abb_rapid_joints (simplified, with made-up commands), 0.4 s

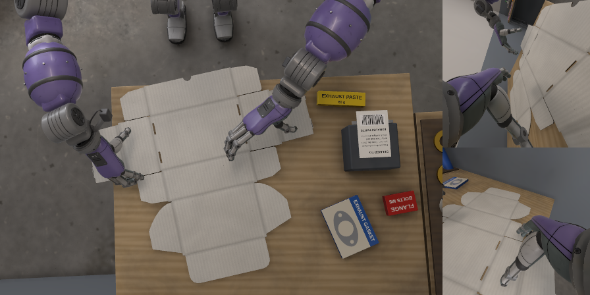R joints 78 25 -35 62 60 -70 13, 644 -145 860, -23 38 -89, 97 18 -18, 96, tips 15 -12 123, 21 106 124, 4 106 125, -13 107 122. L joints 86 51 -72 93 67 -28 -42, 632 168 893, 61 8 -79, -28 95 -12, 96, tips 15 36 106, 21 -129 107, 4 -130 108, -13 -131 104. Torso joints 421. Base. Camera 759 74 2057, -10 0 -99, 4 100 -1
T_ROB_R: MoveAbsJ [77.8,25.0,-34.8,62.4,60.3,-69.7,13.4], v10, fine, tool0;
T_ROB_R: g_MoveTo 96.0;
T_ROB_R: Set_thumb [15.0,-12.0,123.1];
T_ROB_R: Set_index [21.1,105.7,124.2];
T_ROB_R: Set_middle [4.0,106.3,125.3];
T_ROB_R: Set_ring [-12.5,106.7,121.6];
T_ROB_L: MoveAbsJ [86.2,51.2,-72.2,93.1,67.3,-28.3,-42.5], v10, fine, tool0;
T_ROB_L: g_MoveTo 96.0;
T_ROB_L: Set_thumb [15.1,36.2,106.3];
T_ROB_L: Set_index [21.0,-129.4,106.7];
T_ROB_L: Set_middle [3.9,-130.4,108.2];
T_ROB_L: Set_ring [-12.7,-131.0,104.3];
Set_torso [421.3];
Set_base [0.0,0.0,0.0];

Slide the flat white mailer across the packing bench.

T_ROB_R: MoveAbsJ [77.8,25.0,-34.8,62.6,60.3,-69.7,13.5], v10, fine, tool0;
T_ROB_L: MoveAbsJ [83.2,47.6,-77.5,83.2,76.8,-14.2,-63.4], v150, fine, tool0;
T_ROB_L: Set_thumb [14.6,36.3,106.0];
T_ROB_L: Set_middle [3.9,-130.6,108.2];
T_ROB_L: Set_ring [-12.6,-130.6,104.9];
Set_base [-0.1,0.2,0.0];
